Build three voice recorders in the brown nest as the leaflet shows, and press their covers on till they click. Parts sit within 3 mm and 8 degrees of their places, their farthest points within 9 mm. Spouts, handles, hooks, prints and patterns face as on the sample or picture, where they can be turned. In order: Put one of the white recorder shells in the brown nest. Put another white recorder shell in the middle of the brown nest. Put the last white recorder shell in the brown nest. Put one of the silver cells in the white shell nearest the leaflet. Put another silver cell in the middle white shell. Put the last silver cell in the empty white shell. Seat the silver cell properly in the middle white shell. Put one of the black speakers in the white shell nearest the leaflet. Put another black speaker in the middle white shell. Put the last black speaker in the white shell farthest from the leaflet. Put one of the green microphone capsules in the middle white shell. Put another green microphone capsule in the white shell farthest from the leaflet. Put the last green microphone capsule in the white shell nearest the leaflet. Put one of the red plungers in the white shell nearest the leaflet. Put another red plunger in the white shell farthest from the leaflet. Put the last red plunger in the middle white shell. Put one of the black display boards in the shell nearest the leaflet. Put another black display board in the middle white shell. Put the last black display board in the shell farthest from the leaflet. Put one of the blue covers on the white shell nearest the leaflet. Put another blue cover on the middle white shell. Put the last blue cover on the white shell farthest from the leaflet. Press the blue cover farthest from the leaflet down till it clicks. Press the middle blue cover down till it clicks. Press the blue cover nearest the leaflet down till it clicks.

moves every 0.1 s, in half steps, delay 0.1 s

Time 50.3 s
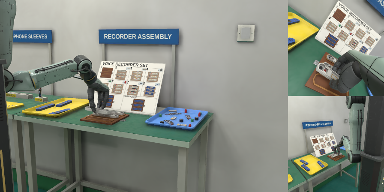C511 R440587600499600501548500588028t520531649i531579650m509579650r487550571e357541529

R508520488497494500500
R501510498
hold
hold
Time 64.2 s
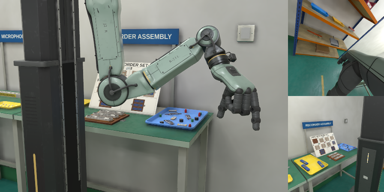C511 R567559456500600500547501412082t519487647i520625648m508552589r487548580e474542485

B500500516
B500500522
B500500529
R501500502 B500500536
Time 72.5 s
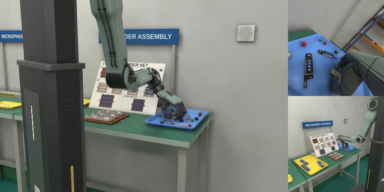C511 R537602605505600498591495460008t522537628i524575630m508553590r487548580e474537534

Rt500498500i500499500
Rt500500499i500499499m500500498r500500498
Rt501501499i501498499m500499496r500500496
Rt501503499i501497499
Rm500500496r500500496
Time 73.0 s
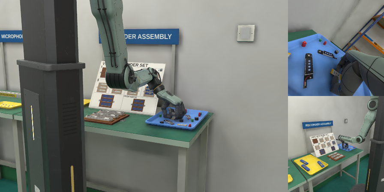C511 R538602605505600498591495459006t522537628i524573630m508552588r487548578e474537534

Rt500503500i500497499m500500496r500500497
Rm500500496r500500497
Ri500497499m500500496r500500497
R500496500
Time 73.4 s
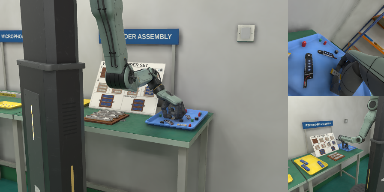C511 R538602605505600498591495460005t522538628i524572630m508552583r487548574e474537534

R500488500m500501497r500501497
R494468500500496500500
R484448502500490500500
R460446509500478500500t501504499i501496499m500501499r500502499
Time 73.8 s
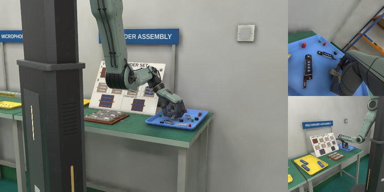C511 R537599605505600498592495461006t522537629i524572630m508553579r487549570e474538533

R432454515500462500500
R410474519500450500500
R396490523500442502500
R390498523500438502500
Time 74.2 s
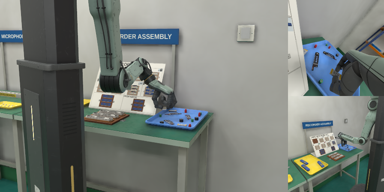C511 R523589608505600500599495486006t523538629i524572631m508554578r487551569e468540525

R390500523500438502500
R390502525500438502500
R388502525500436502500
R390502525502436502500
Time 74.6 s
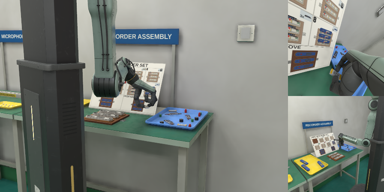C511 R499589613505600501594495533006t523538629i524572631m508554578r487551569e463542513

R390502525502438504500
R390502523500438504500
R392504523500438502500
R408516521500446502500
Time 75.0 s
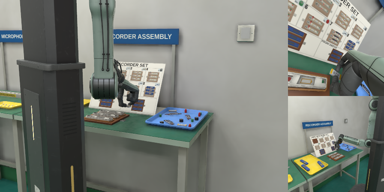C511 R475589619503600502569496573006t523538629i524572631m508554578r487551569e463543507

R428530517500458504500
R454530511502474504500
R480524504
R494514502500496502500
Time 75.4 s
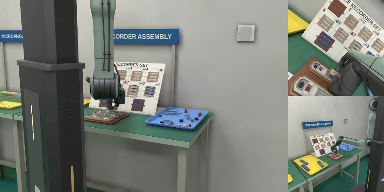C511 R459594622502600503542496591006t523538629i524572631m508554578r487551569e462543506

hold
hold
hold
hold
R500502500502502500500
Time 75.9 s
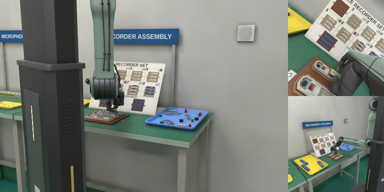C511 R458595623501600503541497591006t523538629i524572631m508554578r487551569e462543506

R500506500502504500500
R500506500
R500504502
hold
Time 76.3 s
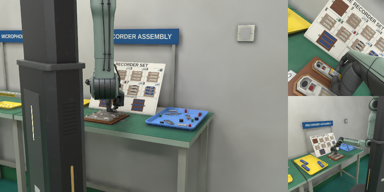C511 R458596623501600504542496591006t523538629i524572631m508554578r487551569e462543506

hold
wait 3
Rt500502499i500498499
R502502500t499500500i500499500
Rt500499500i500501500
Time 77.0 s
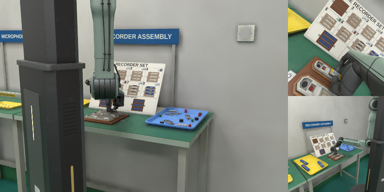C511 R458597623501600504542496591006t523537629i524572631m508554578r487551569e462543506

hold
Rt501499500i500502500
Rt500498500
Rt500495500i499505500
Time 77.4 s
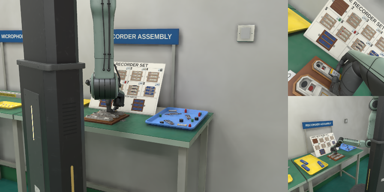C511 R458597623501600504542496591008t523536629i524574631m508554578r487551569e462543506

Rt500495500i500504500
Rt500497500
Rt500501500i500502500m500499503r500499503
Rm500499506r500498506
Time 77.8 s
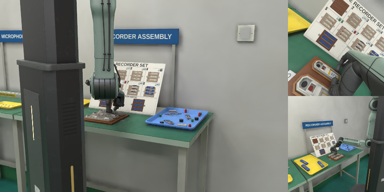C511 R458597623501600504542496591015t523531629i524578631m508554578r487551569e462543506

R500502500t500502500m500499508r500498507
Rm500500507r500499506
Rt500501500m500500505r500499504
hold
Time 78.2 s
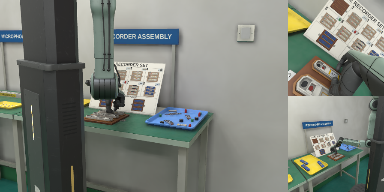C511 R458597623501600504542496591014t522533629i524579631m508553587r487549577e462543506

hold
R500496500t500502500
R500488498
R508476492498498500500t499501499i499501499
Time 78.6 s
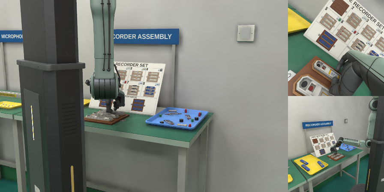C511 R458596623501600504542496591013t522534629i524579631m508553589r487548579e462543506

R520462482498496500500t500499499m500500501r500500501
R542464467500492502500t500499500
R569480453498486502500
R585490449498482500500
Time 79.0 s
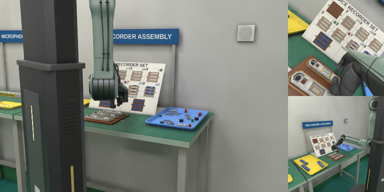C511 R465590617500600503538497593013t522534628i523580630m508552589r487548579e463542502

R585496457498482500500
R584500465498484500500
R584502475498484498500
R586502483496484498500
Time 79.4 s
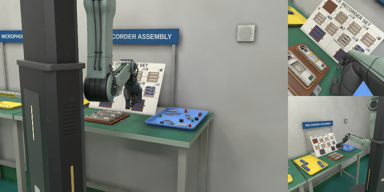C511 R484589608499600502525498597013t522534629i523580630m508553589r487548580e460542494

R590500489496482500500
R598500497496480500500
R608500507496478498500
R612500519496476498500
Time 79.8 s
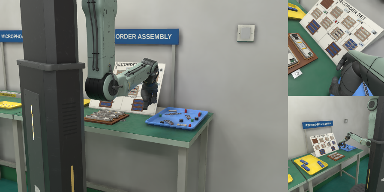C511 R505589606499600500510501599013t522534629i523580630m508553590r487548580e461542502

R612500533496474498500
R607500545496474498500
R593498555496474498500
R579498563498476498500
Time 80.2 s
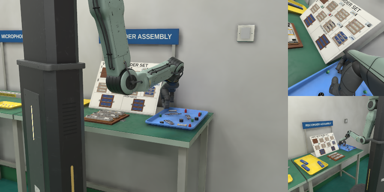C511 R529589614499600497490503599013t522534629i523580630m508553590r487548580e477540521

R559498567498476498500
R543500569498478498500
R533504570498480498500
R519516562498482498500
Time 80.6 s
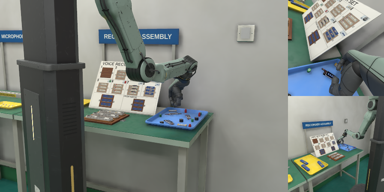C511 R542589629501600494472506596013t522534629i523580630m508553590r487548580e495531539

R505528554500484498500
R498528536500490498500
R496520516
R498512502502500498500
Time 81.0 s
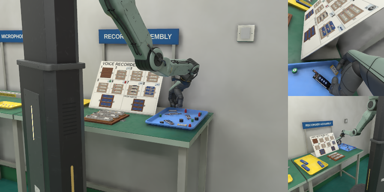C511 R544594639502600493462507592013t522534629i523580630m508553590r487548580e504521552

hold
hold
hold
hold
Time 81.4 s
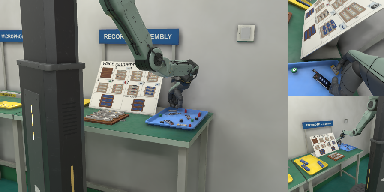C511 R543595639503600494462507592013t522534629i523580630m508553590r487548580e503521552

R498504502t500501500i500498500
R498510504t500502499m500500499r500500499
R498516504t500501500i500499500m499500500r499500500
R498520502t500501500
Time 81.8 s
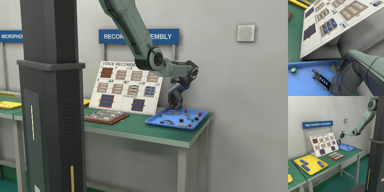C511 R543597640503600494462507592012t522535628i523578630m508553589r487548579e503521553

R500516502t500503499i500497499m500500498r500500498
R502510500t500499500i500499500m501500500r501500500
R506504496t500501499i500497499m500500499r501500499
R510502490t500499501i500501501m500500502r500500502
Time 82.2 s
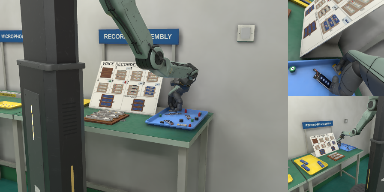C511 R543600640503600494462507592010t522536628i523577630m508552588r487548578e504520554

R518502486
R526502480t500499501m500500501
R530502478t500499500
R530502476
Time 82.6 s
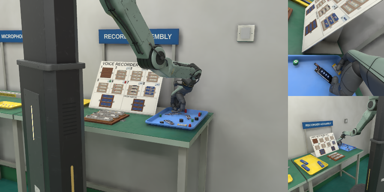C511 R548600637503600494462507592010t522535629i524578630m508552590r487548580e506520552

R528502476i499501501
R528502478
R528502478
R528502478
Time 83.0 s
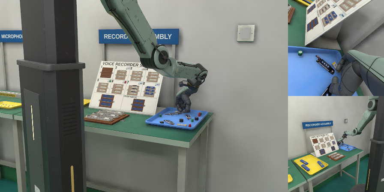C511 R554600632503600494462507592011t522535629i523578630m508552590r487548580e509519551

R530502478
R530502478
R530502478
R528502478
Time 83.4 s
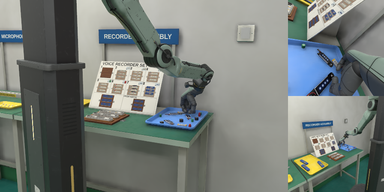C511 R560600627503600494463507592011t522535629i523578631m508552590r487548580e513517549

R528500478i500499500
R528500480
R522498484
R514498490
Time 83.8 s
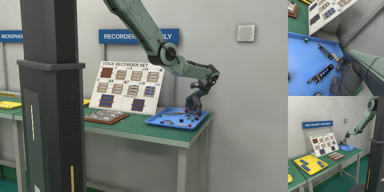C511 R566600622503600494463507592011t522535629i523578631m508552589r487548580e517515548

R504494496
R500488498
R500484500
R500484502500504500500
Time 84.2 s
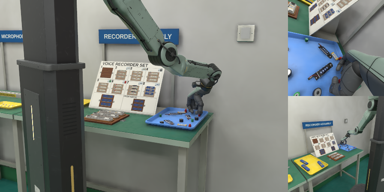C511 R568598621503600494463507592011t522535629i523578631m508552589r487548580e517515547

R498486508504516502500
R496492514510528504500
R494496518514536504500
R492498518514540502500
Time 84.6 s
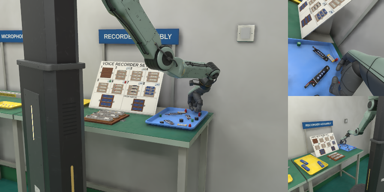C511 R567596623500600498477502597011t522535629i523578631m508552589r487548580e514519544

R494500514510530500500
R496502508506516500500
R500500504504508500500
hold
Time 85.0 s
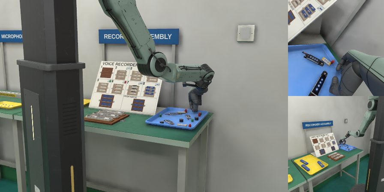C511 R566596626500600505496495600011t522535629i523578631m508552589r487548580e507525540

R500500500
hold
hold
R500492500
R500484500498500500500
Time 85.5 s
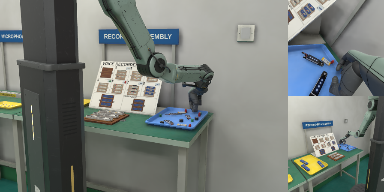C511 R566596626500600505497495600011t522535629i523578631m508552589r487548580e506526540

R492484502494500500500
R482488506490500500500
R464492512480500500500
R448498519472498498500
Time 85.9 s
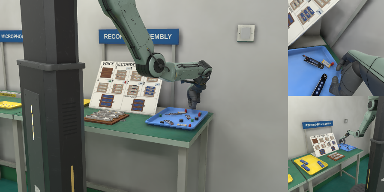C511 R563593627500600499497501600011t522535629i523578631m508552589r487548580e505526540

R450502519472498498500
R460504515476500500500
R478508508486500500500
R492514502
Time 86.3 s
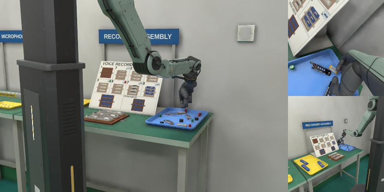C511 R553593630501598480497520598011t522535629i523578631m508552589r487548580e502525547

R500510500500500500500
hold
hold
hold
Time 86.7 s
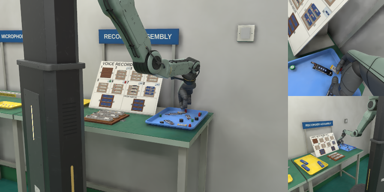C511 R553595630501598479497521598011t522535629i523578631m508552589r487548580e502524548

hold
R500504500
R500510502
R498514502
R498518502
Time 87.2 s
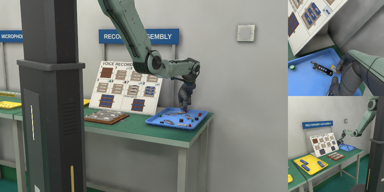C511 R553596630501598479496521598011t522535629i523578631m508552589r487548580e502524548

R500516500
R502510500
R506504496
R510502492
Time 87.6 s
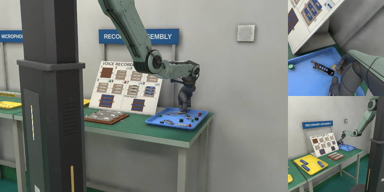C511 R553599630501598479496521598011t522535629i523577631m508552589r487548580e502523549

R516502486i500501500
R524502480
R526502478
R526502478
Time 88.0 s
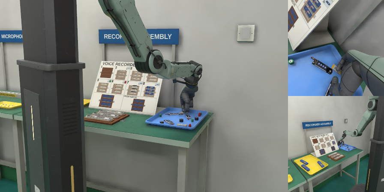C511 R556599627501598480496520598011t522535629i523578630m508552589r487548580e504523548

R526502478
R526502478
R528502478
R526502480
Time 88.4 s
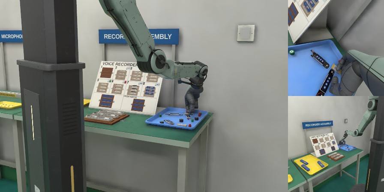C511 R562599622501598480496520598011t522535629i524578630m508552589r487548580e507523546

R520502484
R512500490
R506496494
R502490498
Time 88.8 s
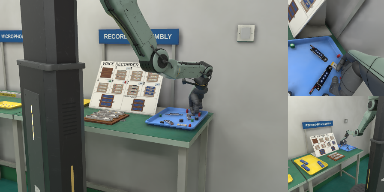C511 R566599619501598480496520598011t522535629i524578630m508552589r487548580e509522545

R500484502
R500482504502500500500
R500488508510502500500
R500494512518502500500
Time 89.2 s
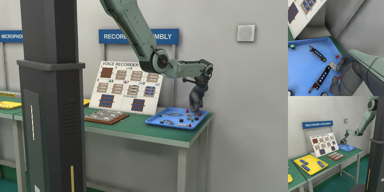C511 R567596619501598480496520598011t522535629i523578631m508552589r487548580e508523544

R498498518526502502500
R498500522532504502500
R498502518524504500500
R498504508514502500500
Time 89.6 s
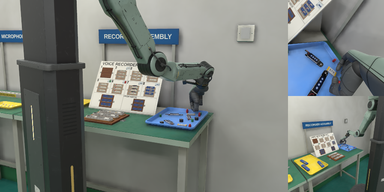C511 R567595624500600499499501600011t522535629i523578631m508552589r487548580e506526540

R500502504
hold
hold
hold
